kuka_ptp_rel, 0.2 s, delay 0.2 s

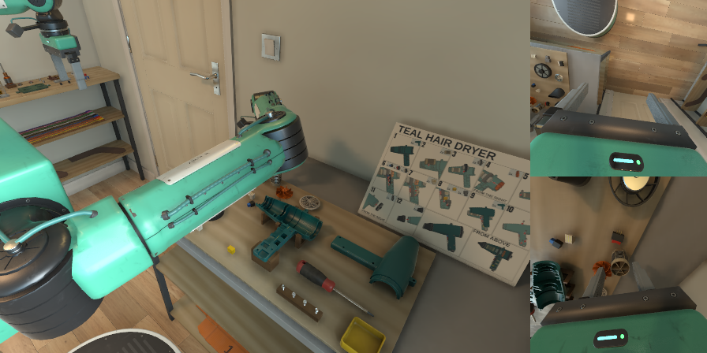R joints 97 10 -110 59 98 -81 107, 748 -76 98, 7 -13 -99, 86 51 -1, 52. L joints 4 122 22 122 130 -92 38, 379 373 367, 0 0 -100, 0 100 0, 110. Torso joints 571. Base. Camera 67 -594 651, 63 51 -58, 64 -77 2

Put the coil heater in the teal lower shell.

R: PTP_REL {A1 0.34, A2 -1.69, A3 -2.31, A4 0.73, A5 -3.20, A6 -0.26, A7 2.84}
